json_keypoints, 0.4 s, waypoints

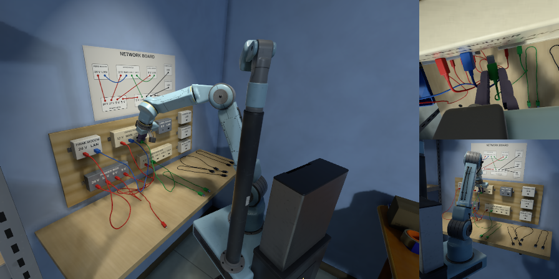R 518 333 1138, 42 17 -89, 37 -93 -1, 15. Base. Camera -395 556 1496, 76 -54 -36, -56 -83 6
{"arm": {"points": [468.0, 311.9, 1245.4, 511.6, 348.8, 1138.5, 524.4, 316.8, 1138.3]}, "base": [0.0, 0.0, 0.000]}

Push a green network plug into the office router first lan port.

{"arm": {"points": [473.4, 306.8, 1250.5, 519.4, 336.1, 1143.2, 526.8, 317.5, 1143.1]}, "base": [0.0, 0.1, 0.000]}
